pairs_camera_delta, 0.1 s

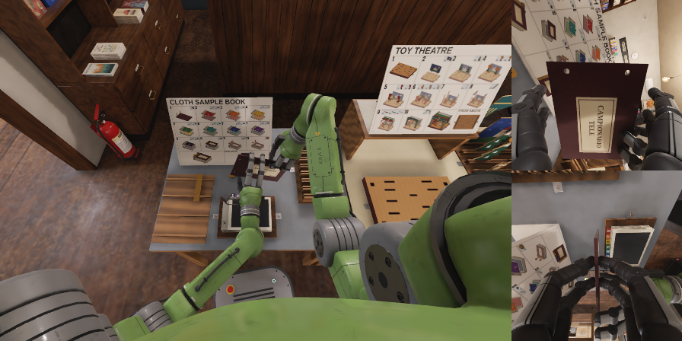R 70 -27 736, -34 48 81, 1 86 -50, 0, tips 19 -7 145, 18 8 146, -18 8 146, -18 -7 146. L -19 -6 757, -2 -85 53, 31 -51 -80, 126, tips 18 81 142, 18 -81 143, -18 -81 143, -18 81 143. Base. Head -10 60. Camera 1649, 0 -50 -87

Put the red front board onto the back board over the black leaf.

R: position x=+0 y=+0 z=+0 rotation rx=+0.0 ry=-0.1 rz=+0.0 thumb thumb_x=+0 thumb_y=+10 thumb_z=-5 index index_x=+0 index_y=-17 index_z=-9 middle middle_x=+0 middle_y=-20 middle_z=-11 ring ring_x=+0 ring_y=+17 ring_z=-9 | L: position x=+0 y=+0 z=+0 thumb thumb_x=+0 thumb_y=-6 thumb_z=+4 index index_x=+0 index_y=+6 index_z=+4 middle middle_x=+0 middle_y=+5 middle_z=+3 ring ring_x=+0 ring_y=-5 ring_z=+3 | base forward=+0 left=+0 turn_left=+0.0
